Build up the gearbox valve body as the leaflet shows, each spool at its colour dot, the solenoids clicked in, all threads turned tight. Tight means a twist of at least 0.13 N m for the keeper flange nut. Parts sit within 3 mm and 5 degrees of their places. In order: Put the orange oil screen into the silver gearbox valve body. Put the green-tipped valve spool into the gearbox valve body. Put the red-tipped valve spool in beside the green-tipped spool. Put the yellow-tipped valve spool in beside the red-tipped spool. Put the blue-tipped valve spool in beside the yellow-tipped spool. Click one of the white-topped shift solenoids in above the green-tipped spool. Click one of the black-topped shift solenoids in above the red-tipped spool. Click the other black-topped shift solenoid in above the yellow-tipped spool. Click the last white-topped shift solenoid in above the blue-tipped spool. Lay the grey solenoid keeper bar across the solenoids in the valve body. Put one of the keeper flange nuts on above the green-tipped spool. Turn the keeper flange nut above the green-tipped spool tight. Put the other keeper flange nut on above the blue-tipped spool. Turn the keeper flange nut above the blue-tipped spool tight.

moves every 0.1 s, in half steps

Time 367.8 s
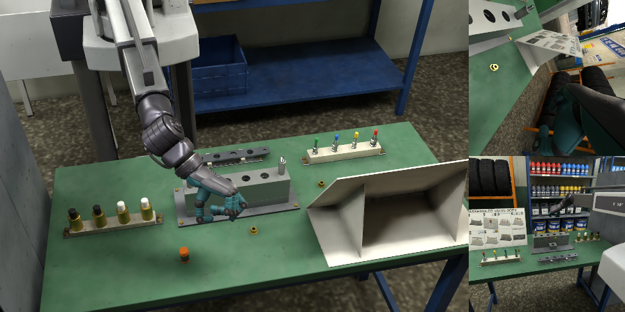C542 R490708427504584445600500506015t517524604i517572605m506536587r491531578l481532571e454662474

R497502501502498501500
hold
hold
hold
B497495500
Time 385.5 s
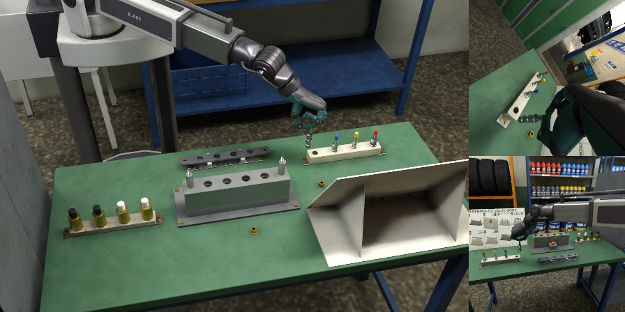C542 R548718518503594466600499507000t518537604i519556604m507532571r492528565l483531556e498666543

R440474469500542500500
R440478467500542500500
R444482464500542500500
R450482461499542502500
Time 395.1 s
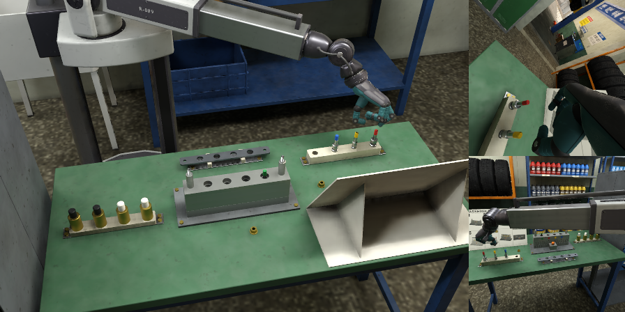C542 R595722525491592462598500478015t517523604i517572605m507536586r491531579l482532570e548671556

R531536532501490498500
R513528514
R503514504
R500504500
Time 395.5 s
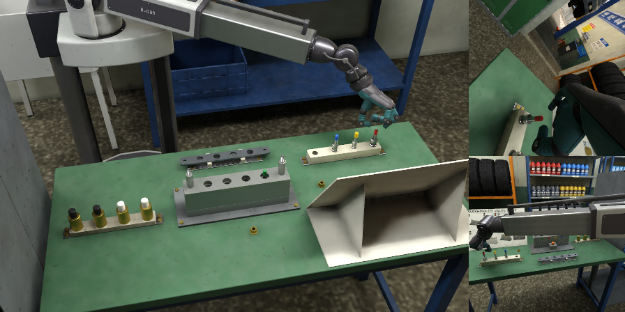C542 R600728530493592461598500482015t517523604i517572605m507536586r491531579l482532570e551677559

hold
R499498497500500500500
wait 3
R498506495t500502500i500498500
R497512492t500505500i501495500
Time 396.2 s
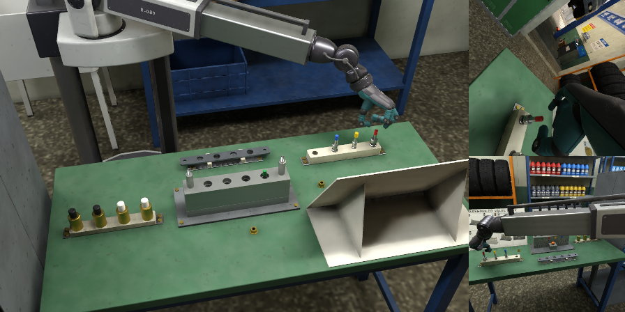C542 R600729530493592461598500482015t517524604i517571605m507536586r491531579l482532570e551677559

R497518492
R498520495t500504500i501495500
R498516495i500495499
R497510496t500502500i500495499
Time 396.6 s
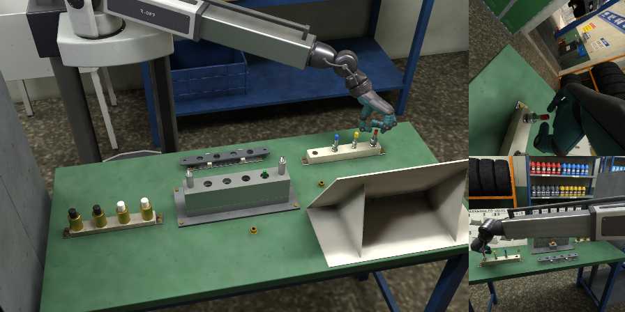C542 R600733529493592461598500482006t517529604i518565605m507536586r491531579l482532570e552680558

R499504497t500502500i501495499
Rt500503500i501495499
Rt500503500i501495499
Rt500504500i500495499
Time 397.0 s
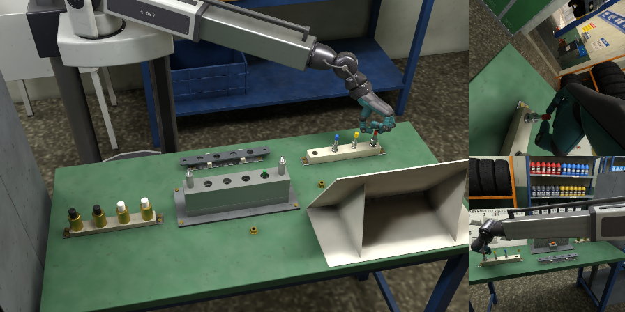C542 R600734529493592461598500482000t517532604i519559604m507536586r491531579l482532570e552681558

Rt500504500i500496499
Rt500504500i501496499
Rt500500499i500499499
Rt501502498i501496498m500499497r500499497l501499498
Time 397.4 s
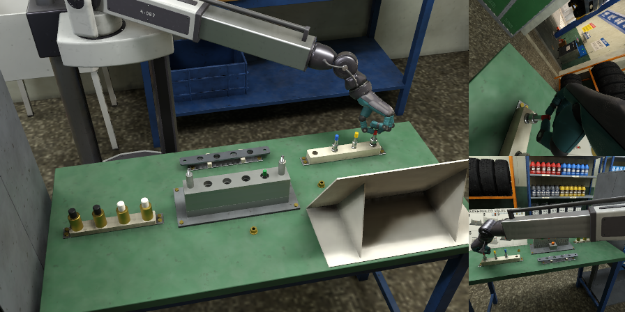C542 R600734529493592461598500482000t517535605i519556604m507536586r491531579l482532570e552681558

Rt501504496i501495496m500498496r500499496l501499496
Rt501504497i501495497m500498496r500499496l502499496
Rt500505498i501494497m500498496r500499496l502499496
Rm500498496r500499496l501499496
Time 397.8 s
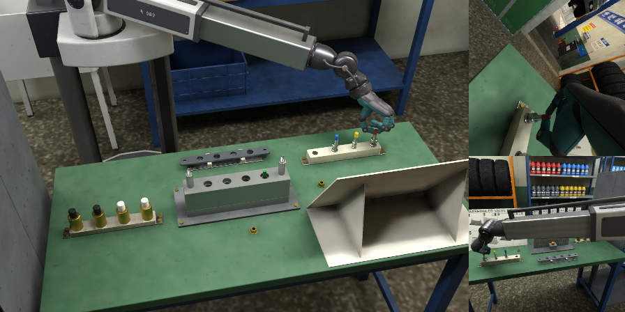C542 R600734529493592461598500482000t518536604i519556603m507534582r492530575l483531566e552681558

Rm500499496r500499496l501499496
Ri501493496m500499496r500499496l501499496
Rm500499496r500499496l501500497
R498492499m500499496r500499496l500500498
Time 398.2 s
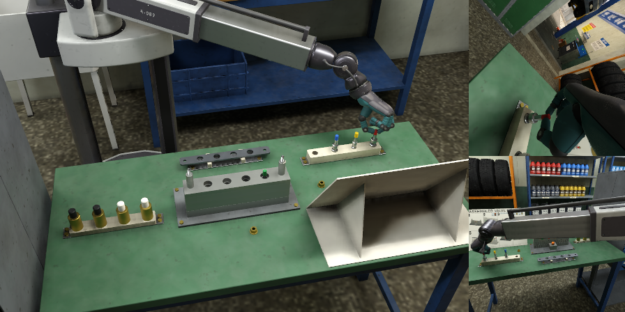C542 R600733529493592461598500482000t518537604i519556604m507532576r492529570l484530560e552681558

R498480499m500499496r500499496l500500498
R496464498
R496448495m500500497r500500496l500501499
R489428494500498500500
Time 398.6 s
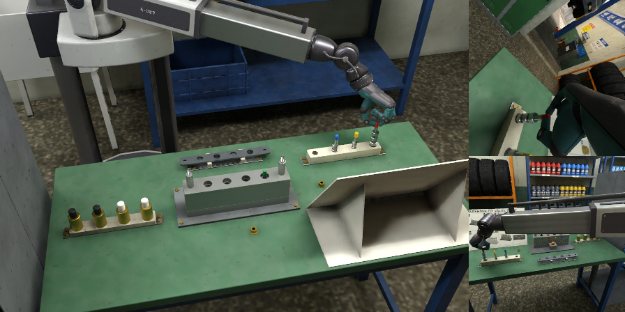C542 R599724529493592461598500483000t518536604i519556604m507532573r492528567l483530558e551675558

R476414490
R444418478500496500500m500501498r500500497l500501500
R414432467500492500500
R392454460500490500500
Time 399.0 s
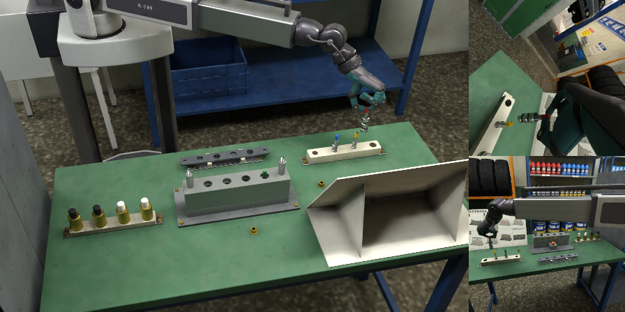C542 R586709524496592461599499487000t518536605i519556604m507532570r492528565l483531557e539660554

R382476457500490500500
R379488456499488502500
R380494454501488503500
R382494450501488503500
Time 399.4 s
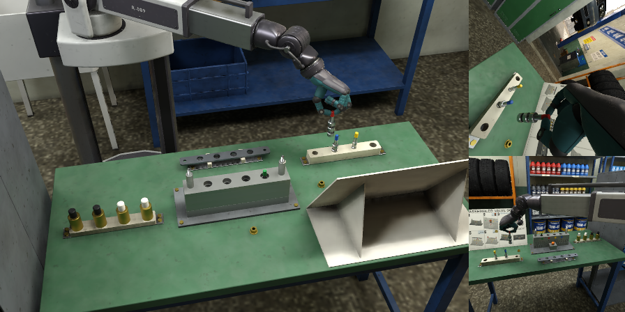C542 R560706515499592461600499496000t518536605i519556604m507533570r492528564l483531557e514657546

R382494446501486503500
R386496441500486500500
R389496436500488500500
R390494430501488503500
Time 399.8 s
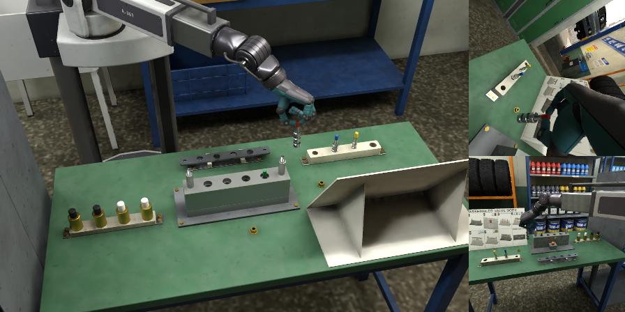C542 R536704502504592460600499507000t518536605i519556604m507533570r492528564l483531557e490656534

R393494424501488503500
R396496422501488503500
R401498422499490502500
R409504428499492502500
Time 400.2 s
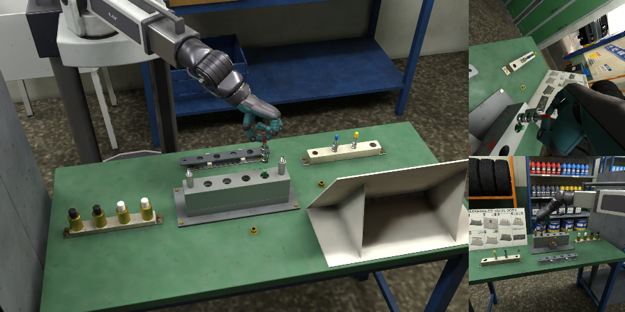C542 R514704486507592461599499516000t518536605i519556604m507533570r492528564l483531557e470655519

R421514439501492503500
R448522457
R472526476500498500500
R489516490
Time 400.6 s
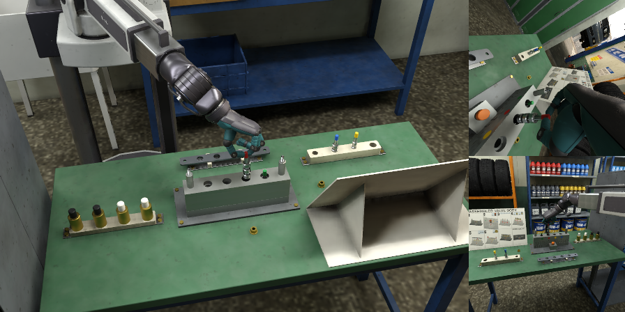C542 R505708479508592461598499520000t518536605i519556604m507533570r492528564l483531557e461659510

hold
hold
hold
hold
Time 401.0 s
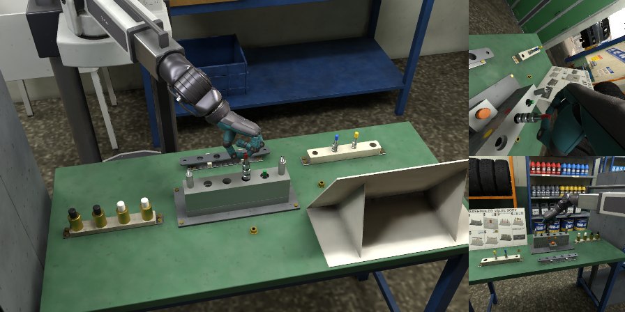C542 R505708479508592461598500520000t518536605i519556604m507533570r492528564l483531557e460659510

hold
hold
hold
hold
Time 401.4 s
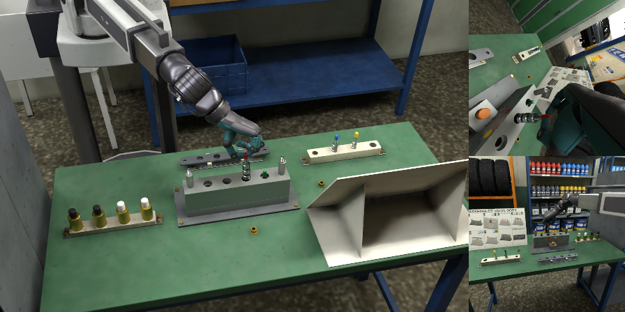C542 R505708479508592461598500519000t518536605i519556604m507533570r492528564l483531557e460659510

R498502499502500505500
R500504500504500509500
R500508500
R500512500
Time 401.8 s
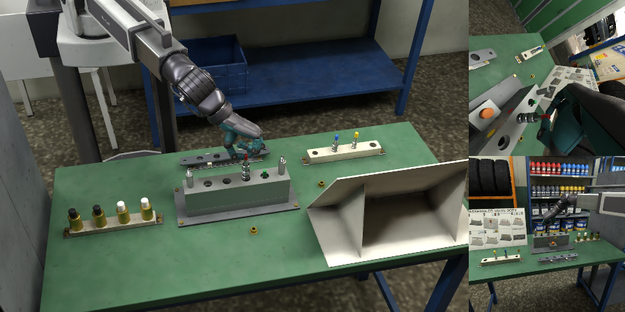C542 R505710479504593463598503520000t518536605i519556604m507533570r492528564l483531557e462659509

R498512499t499504497r500501498
R499510497
R499508497
R498504499
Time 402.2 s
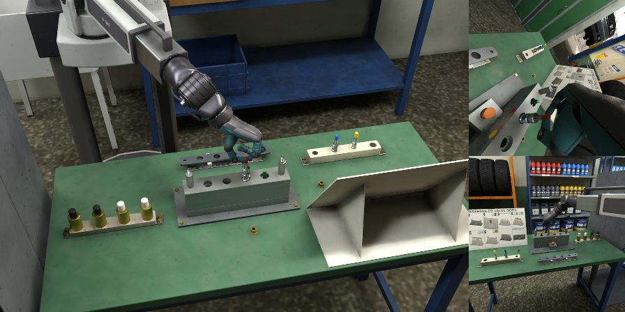C542 R505712479504593463598503519000t518537604i519556604m507533570r492529564l483532557e462661509

R498504499
hold
R498502499
hold
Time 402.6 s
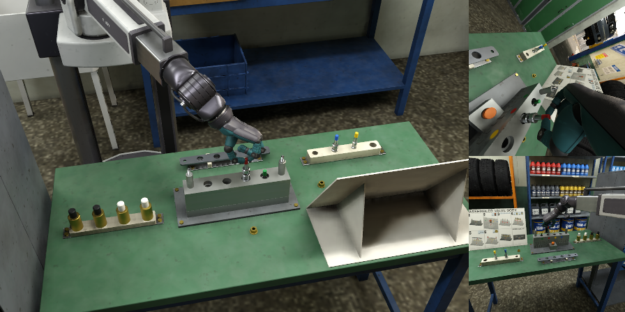C542 R505713479504593463598503519000t518537604i519556604m507533570r492529564l483532557e462662509

hold
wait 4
R498504499
R498512499
R499522497
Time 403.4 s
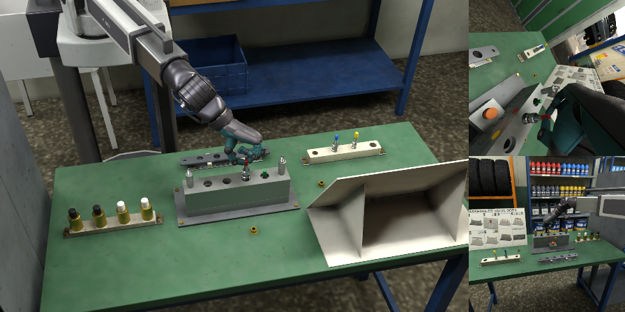C542 R505715479504593463598503519000t517537604i519556604m507533570r492529564l483532557e462663509

R497528496
R496532498
R498532499
R498528499
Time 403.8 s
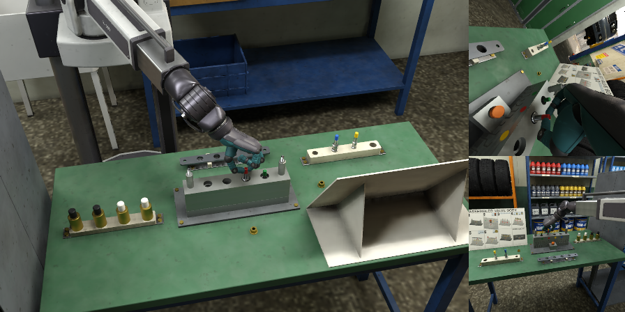C542 R505722479504593463598503519000t517537604i519556604m507533570r492529564l483532557e462669509

R498522499
R498514499
R498508499
hold
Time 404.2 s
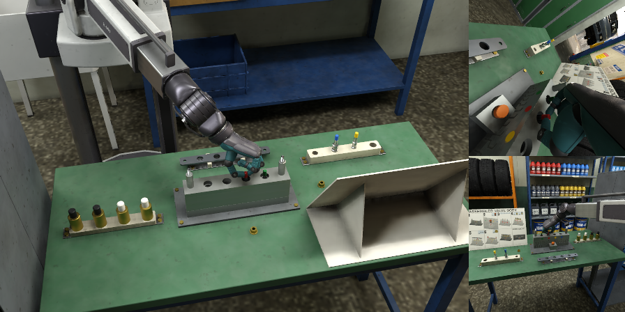C542 R505725479504593463598503520000t517537604i519556604m507533570r492529564l483532557e462672509

hold
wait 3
R498502499t500502499i501496498r500500499
Rt500501500i500501500r500500499l499500500
Rt500499500r499500500l499500500
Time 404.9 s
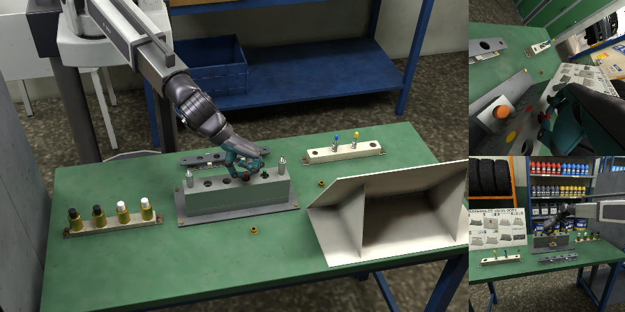C542 R505726479504593463598503519000t517536605i519558604m507533570r492529564l482531556e462672509

Rr499500500l501500500
R499500497t500498500i500500499r500500501l501500500
Ri500501500m500500501l501500501
Rt500495501i499505501m500500502r500500501l500500502
Rt500498499i499503501m500500505r500500503l500500502
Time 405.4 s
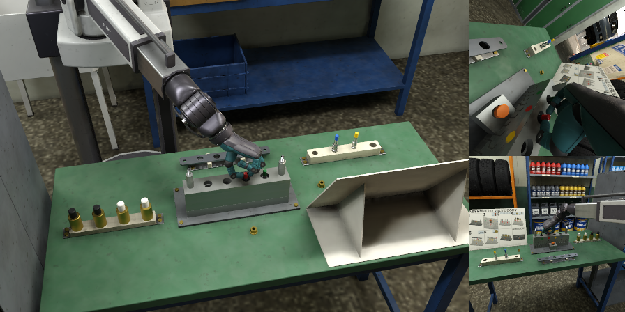C542 R505726479504593463598503519000t518532605i519561605m507533572r492529565l482531557e463672509

R498496499t500496499i499505501m500500506r500501505l500501504
R498490499t500495499i499506501m500500507r500501506l500500506
R498480499t499492500i499509500m499503509r499502509l500501507
R500470500t499493501i499508500l500500508
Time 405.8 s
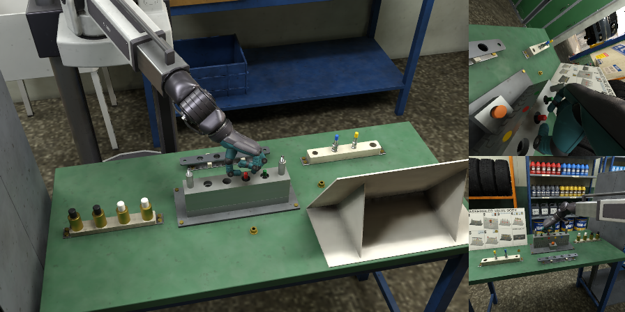C542 R505722479504593463598503519011t517525604i517569606m506534581r492530574l482532564e462671509

R515462515500498500500t500497500m500503506r499501505l500501507
R535462532500494500500i500502500m500501503r500501503
R558476553500490500500m500501503
R577490569501486498500
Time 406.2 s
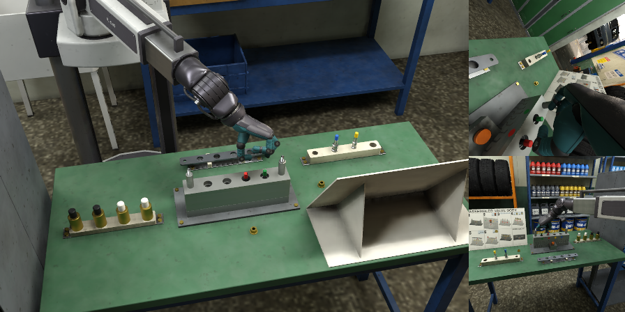C542 R515716488506593463597504525015t517524604i517572606m506536586r491531578l482532570e469665514

R585502575501484498500l500500501
R588508574501484498500
R592510570502482496500
R596510567502480496500
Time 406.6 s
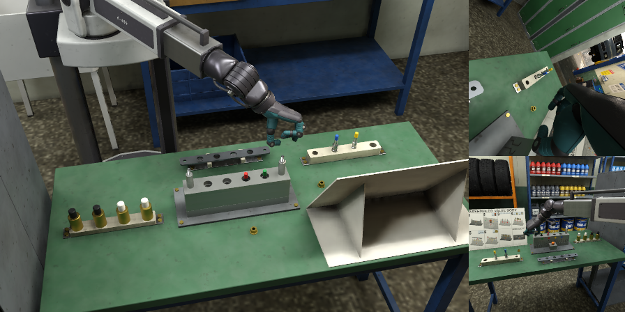C542 R535718504511593464593503537015t517524604i517572606m506536586r491531578l482532570e484666525

R599510560502480496500
R603508553502480496500
R608508549502480496500
R608510544501482498500
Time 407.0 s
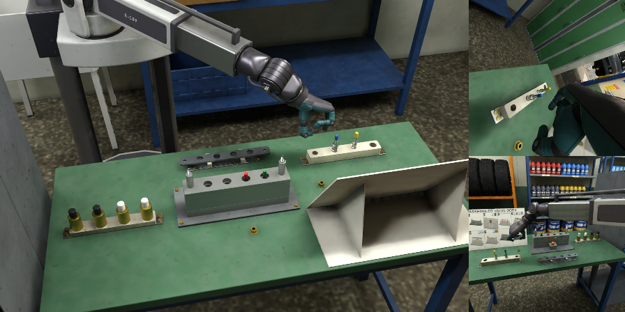C542 R558720517517593467587502550015t517524604i517572606m506536586r491531578l482532570e504668530

R609512541501482498500
R609512538502484496500
R599518535502486496500
R582526529502488496500
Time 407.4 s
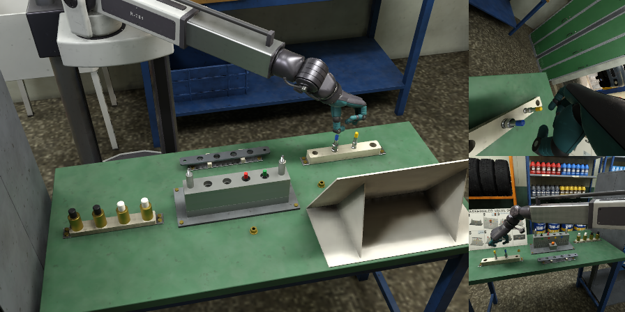C542 R581724525522593470580501559015t517524604i517572606m506536586r491531578l482532570e526671533

R554530517501492498500
R526528507
R508516502
R501504498
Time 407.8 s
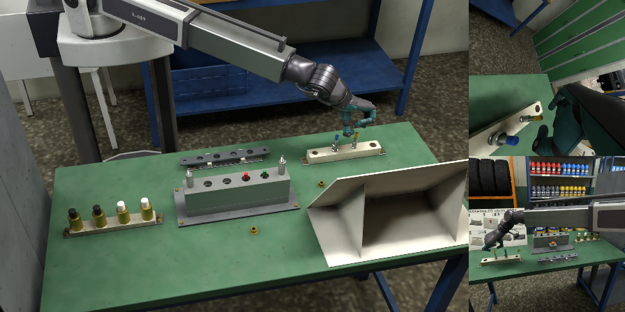C542 R587728527523593470579500561015t517524604i517572606m506536586r491531578l482532570e534676535

R499500497
hold
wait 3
R499504497t500503500i500497500
R497512496t500505500i500495500
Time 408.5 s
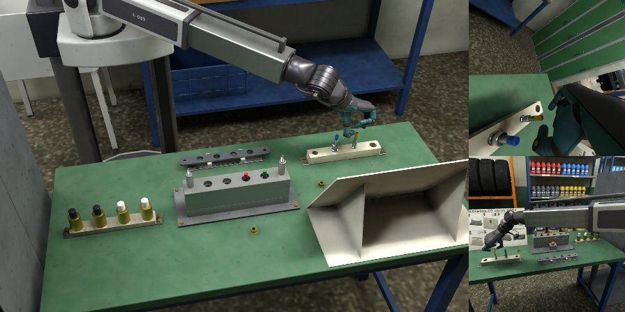C542 R587729527523593470579500561013t517525604i517571606m506536586r491531578l482532570e534677535

R497518496i500495500
R499520497i501495499
R498516499t500502500i501495499
R498510499i501495499
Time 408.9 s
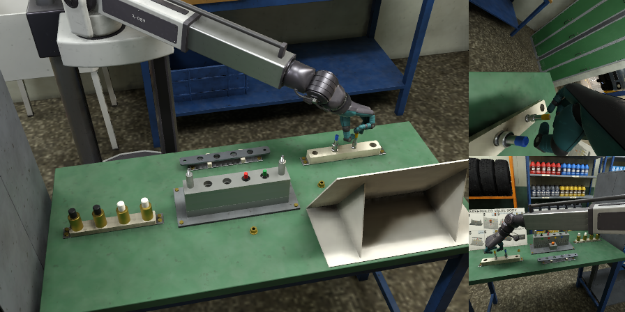C542 R587733527523593470579500561006t517529604i518565605m506536586r491531578l482532570e534680534

Rt500502499i500495499
Rt500503499i500495499
Rt500503500i500495499
Rt500503500i501496499
